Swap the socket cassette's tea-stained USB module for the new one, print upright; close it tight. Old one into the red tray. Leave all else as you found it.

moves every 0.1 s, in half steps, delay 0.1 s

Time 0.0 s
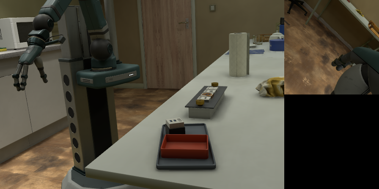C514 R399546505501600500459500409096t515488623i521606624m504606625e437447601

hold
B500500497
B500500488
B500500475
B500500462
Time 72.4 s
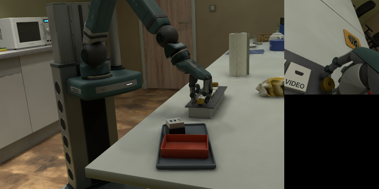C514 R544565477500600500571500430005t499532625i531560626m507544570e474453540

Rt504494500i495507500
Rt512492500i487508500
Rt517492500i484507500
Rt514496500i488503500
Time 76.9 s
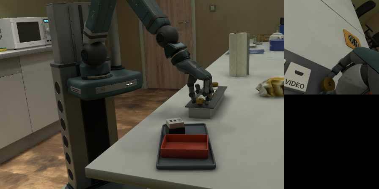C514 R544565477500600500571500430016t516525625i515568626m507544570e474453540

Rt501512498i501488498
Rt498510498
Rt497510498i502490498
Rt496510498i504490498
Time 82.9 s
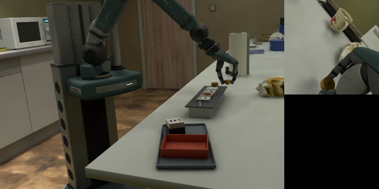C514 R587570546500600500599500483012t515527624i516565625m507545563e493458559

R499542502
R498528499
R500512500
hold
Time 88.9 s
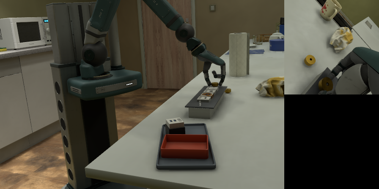C514 R571565537500600500596500474014t515525625i515566626m506543574e481451558

Rt500501499i500497499
Rt500505499i501494498m500500499
Rt501509498i502490497m500500497
Rt501511498i502489497
Rm500500497
Rt501511497i501489497m500500497
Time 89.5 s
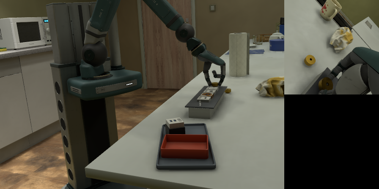C514 R571565537500600500596500474012t515527624i516564626m506544571e481451558

Rm500500497
Rm500500497
hold
Rm500500497
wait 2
Rm500500497
hold
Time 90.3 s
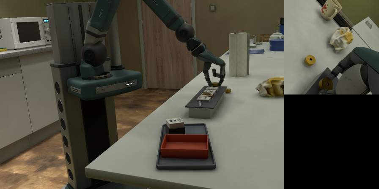C514 R571565537500600500596500474012t515527624i515564625m506544566e481451558

hold
Rm500501499
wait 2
Rt501505499i501495499m500499502
Rt500496500i500504500
Rt500495500i500505500m500499503
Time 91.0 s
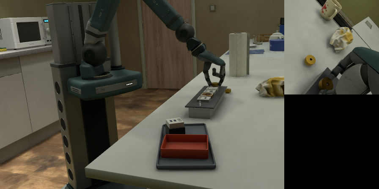C514 R571565537500600500596500474015t515525624i515566626m506544565e481451558

Ri499504500m500500503
Rt501498500
Rt502499500m500500502
Rt502501500i500499500m500500502
Rt501506499i500494499
Rt500512498i501488498
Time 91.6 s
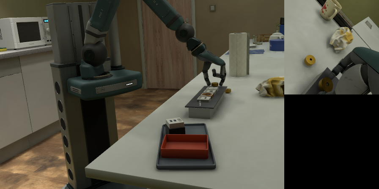C514 R571565537500600500596500474018t517523624i515569626m506543568e481451558

Rt500515497i502484497m500500501
Rt497513498
Rm500500501
Rt496513497i503487496
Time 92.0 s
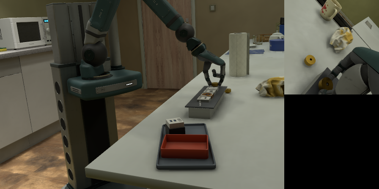C514 R571565537500600500596500474012t515527624i515564626m506543569e481451558

Rt496514497i505487496
Rt495515497i506486496
Rt495516497i505485496m500500501
Rt497516497i504485496
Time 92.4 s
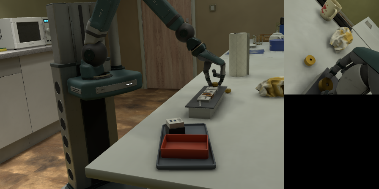C514 R571565537500600500596500473009t508529624i522563626m506543569e481451558

Rt499516498i501484496
Rt501516498
Rt496502500i503497499
Rt495499500i504500499
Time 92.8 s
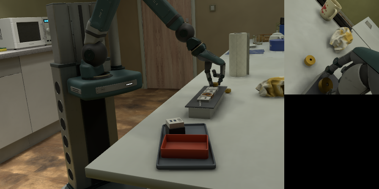C514 R571565537500600500596500473003t501534624i529560626m506543570e481451558

Rt496497500i504501499
Rt501494500i499504500
Rt509491500i492507500
Rt515491500i485508500
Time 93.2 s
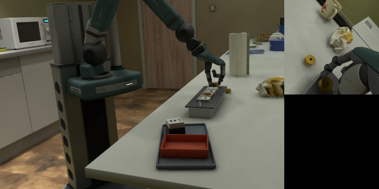C514 R571565537500600500596500473010t501529624i529563625m506543570e481451558

Rt516494500i485506500
Rt511500500i491499500
Rt505508499i497491499
Rt502514497i501485497
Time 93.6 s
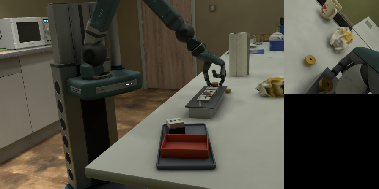C514 R571565537500600500596500474014t516525624i515566625m506543570e481451558

Rt498514497i502486497
Rt497512497
Rt497513497i503488497
Rt497513497i504487496
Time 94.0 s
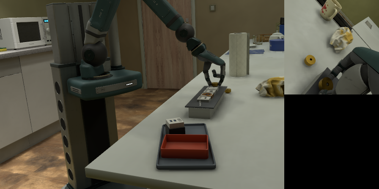C514 R571565537500600500596500474011t514527624i517564626m506543570e481451558

Rt496514497i504487496
Rt496515497i504486496
Rt497516498i504485496
Rt498517498i503485496
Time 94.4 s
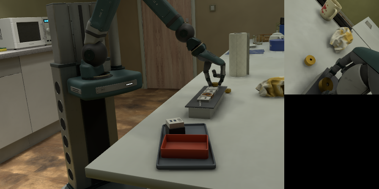C514 R571565537500600500596500473008t506530624i525562626m506543570e481451558

Ri501484496
Rt495503500i503496500
Rt494500500i503499500
Rt494498500i503501500
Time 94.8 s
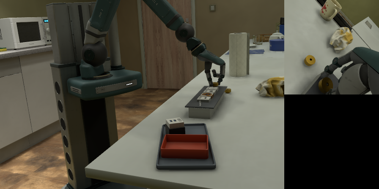C514 R571565537500600500596500473004t500532625i530560626m506543570e481451558

Rt498496499i501503499
Rt506493500i495506500
Rt514492500i488508500
Rt517493500i484507500
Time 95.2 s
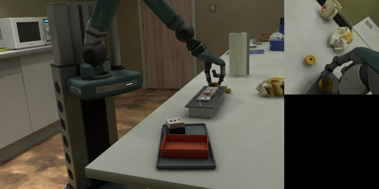C514 R571565537500600500596500474013t504527625i527565626m506543570e481451558

Rt513498499i488502499
Rt507505499i494494499
Rt503512498i500487498
Rt501514497i502485497
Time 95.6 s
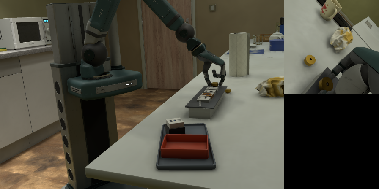C514 R571565537500600500596500474012t516527624i515564625m507543570e481451558

Rt498512497
Rt497512497
hold
Rt497513497i503487496
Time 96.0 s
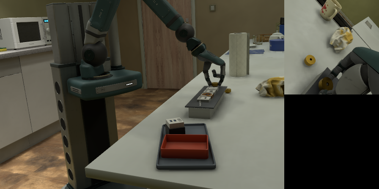C514 R571565537500600500596500474012t514527624i516564626m506543570e481451558

Rt497513497i504487496
Rt497514497i504487496
Ri503487496
Rt499514497i502487496
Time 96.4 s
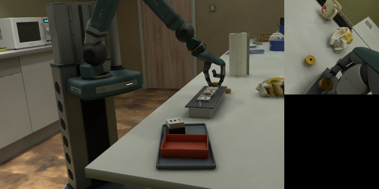C514 R571565537500600500596500474010t509528624i521563626m506543570e481451558

hold
Rt497499500i502500500
Rt497496501i503503500
Ri502504500
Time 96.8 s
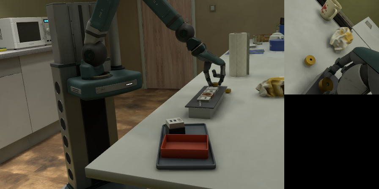C514 R571565537500600500596500473012t506527624i524565626m506543570e481451558

Rt502496500i499504500
Rt507496500i494503500
Rt510497500i490502500
Rt509499500i492500500
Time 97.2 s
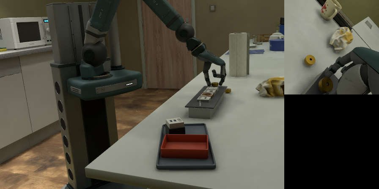C514 R571565537500600500596500474018t513523625i517569626m506543570e481451558

Rt505504499i496496499
Rt502511498i500490498
Rt501515497i502485497
Rt498513497i502487497
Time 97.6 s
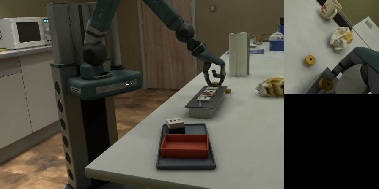C514 R571565537500600500596500474012t516527624i515564625m506543570e481451558

hold
Ri502488497
Rt498512497
hold
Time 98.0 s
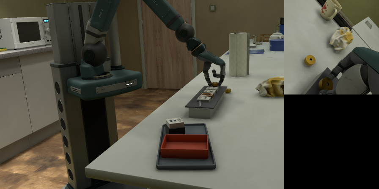C514 R571565537500600500596500474012t515527624i516564626m506543570e481451558

hold
Ri502488496
Rt498513497
hold
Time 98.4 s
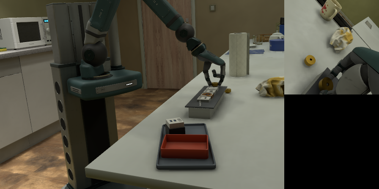C514 R571565537500600500596500474011t513527624i517564625m506543570e481451558

Rt499500500i501501500
Rt500497500i501504500
Rt500495500i501505500
Rt501496500i500503500
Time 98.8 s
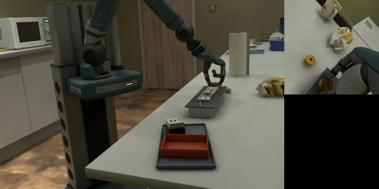C514 R571565537500600500596500473017t512524624i518568625m506543570e481451558

Rt502498500i498502500
Rt504499500i497501500
hold
Rt503502500i499498500
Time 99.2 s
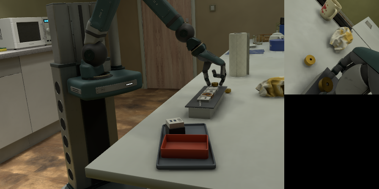C514 R571565537500600500596500474019t516522624i515569625m506543570e481451558

Rt501508499i500492499
Rt501514498i502486498
Rt500515497i502485497
Rt497512497
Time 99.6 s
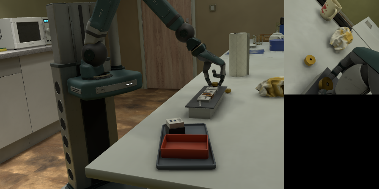C514 R571565537500600500596500474012t517527624i516564626m506543570e481451558

hold
hold
hold
hold
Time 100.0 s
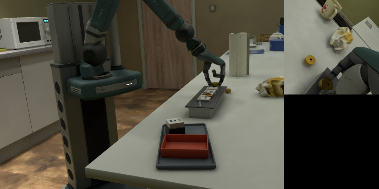C514 R571565537500600500596500473012t515527624i516564626m506543570e481451558

hold
hold
hold
hold
Rt501508499i501492498
Rt501500500i500500499
Rt500495500i500505500
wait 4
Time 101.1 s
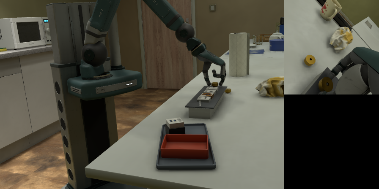C514 R571565537500600500596500474019t515523624i516570626m507543572e481451558

hold
Rt500501500i500501500m500500502
hold
Rm500500502
Rt500504501i500494500m500500503
Ri500494500
Rt500504500
Rt500506500i500496500
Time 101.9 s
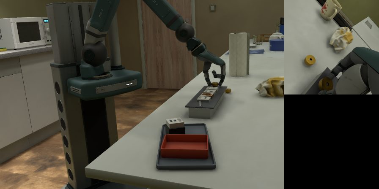C514 R571565537500600500596500474013t515526625i515565626m507543574e481451558

Rt500505499i500495499
Rt501508498i501491498m500500497
Rt501508497i501491497
Rt500510497i501489497m500500497
Ri501490497m500500497
Rt501510498m500500497
Rm500500497
hold
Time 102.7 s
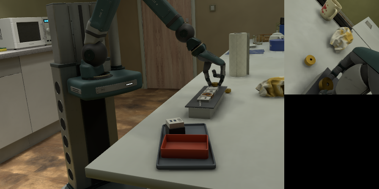C514 R571565537500600500596500474012t515527624i515564626m507543568e481452558

Rm500500497
hold
hold
Rm500500497
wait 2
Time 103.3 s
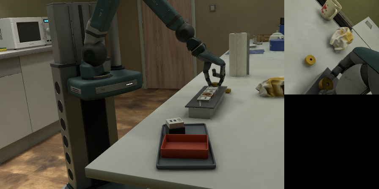C514 R571565537500600500596500474012t515527624i515564626m507543565e481451558

Rm500501499
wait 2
Rt500504499i500497499m500499502
Rt500496500i500504500m500499503
Rt500495500i500505500m500499503
Rm500500503
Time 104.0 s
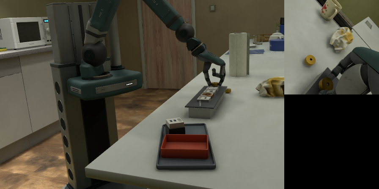C514 R571565537500600500596500474016t515524624i515567625m507543566e481451558

Ri500502500
Rm500500502
Rt500501500i500498500m500500502
Rt500505500i500495500
Rt501510499i501490499
Rt501513498i501488498m500500501
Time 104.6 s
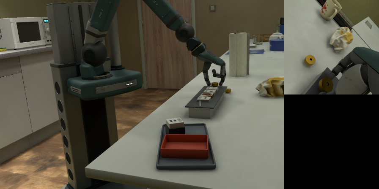C514 R571565537500600500596500474014t515526624i515565626m507543569e481451558

Rt498510498i502489498
hold
Rt497510498i504490497
Rt496511498i504489497m500500501
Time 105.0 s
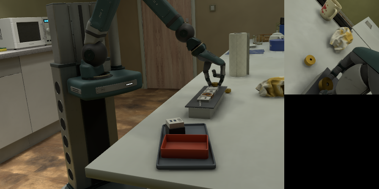C514 R571565537500600500596500474012t514527624i516564626m507543570e481451558

Rt495512498i505489497
Rt496513498i505488497
Rt496513498i504487497
Rt498513499i502486497
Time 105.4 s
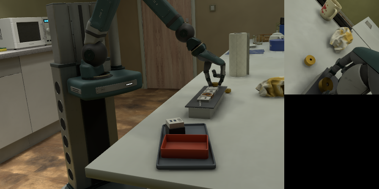C514 R571565537500600500596500473008t506530624i524563626m507543571e481451558

Rt500513499
Rt497502500i503497499
Rt495498500i504500499
Ri504501499
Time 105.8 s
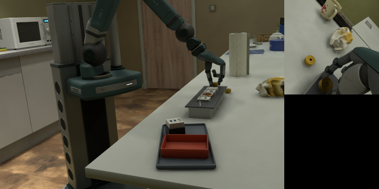C514 R571565537500600500596500473003t500534624i530560626m507543571e481451558

Rt500494500i499504500
Rt508492500i492507500
Rt514491500i486508500
Rt515493500i486505500
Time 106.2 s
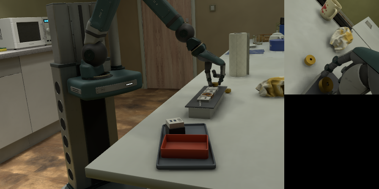C514 R571565537500600500596500474012t502527625i527565626m507543571e481451558

Rt510499500i491500500
Rt505507499i496493499
Rt502512498i500488498
Rt499512498i501488498
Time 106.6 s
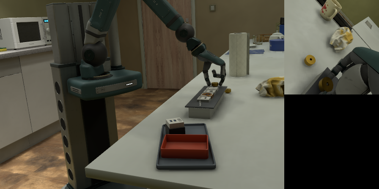C514 R571565537500600500596500474012t515526624i516565625m507543571e481451558

Rt498510498i502490498
Ri503490498
Rt497511498i504490497
Rt496511498i504489497
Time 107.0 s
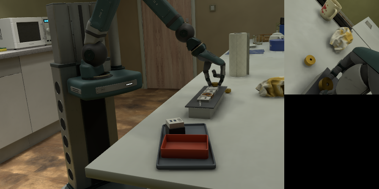C514 R571565537500600500596500474011t513527624i517564626m507543571e481451558

Rt496512498i505488497
Rt496513498i504488497
Rt497514498i503487497
Rt499513499i501487497
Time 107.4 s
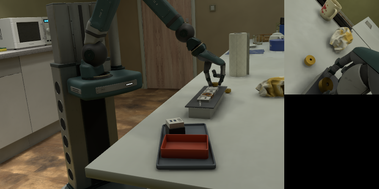C514 R571565537500600500596500473006t505531624i526561626m507543571e481451558

Rt496503500i503496500
Rt495500500i503499500
Rt495498500i504501500
Rt498496500i501503499
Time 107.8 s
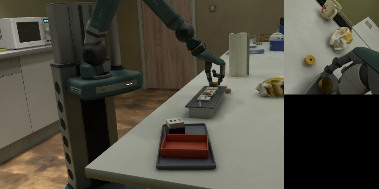C514 R571565537500600500596500473004t499533624i531560626m507543571e481451558

Rt504493500i495506499
Rt512492500i488508500
Rt515493500i485507500
Rt512497500i488502500
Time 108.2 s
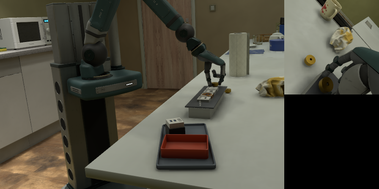C514 R571565537500600500596500474014t505526625i524567626m507543571e481451558

Rt507503499i494495499
Rt503510498i499490498
Rt502512498i501488498
Rt499510498
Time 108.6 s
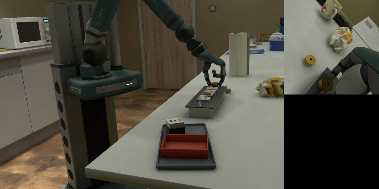C514 R571565537500600500596500474012t514526624i515564625m507543571e481451558

Rt498510498i502490498
Rt497510498i504490497
Rt496511498i505489497
Rt496512498i505489497
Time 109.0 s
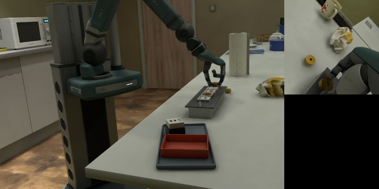C514 R571565537500600500596500473011t511527624i519564626m507543571e481451558

Rt497513498i505488497
Rt498514498i504487497
Rt499513499i502487497
Rt500512499i499488497
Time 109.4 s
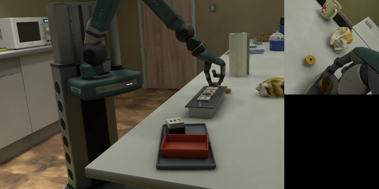C514 R571565537500600500596500473005t503532624i528560626m507543571e481451558

Rt496501500i503498500
Rt495498500i504501500
Rt496497500i503502500
Rt501494500i498505500
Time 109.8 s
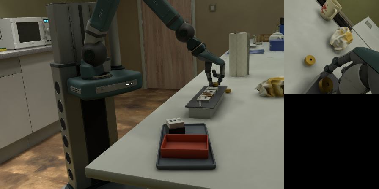C514 R571565537500600500596500473006t498531624i532561626m507543571e481451558

Rt509492500i491507500
Rt515492500i486507500
Rt514495500i487504500
Rt509501499i492499499
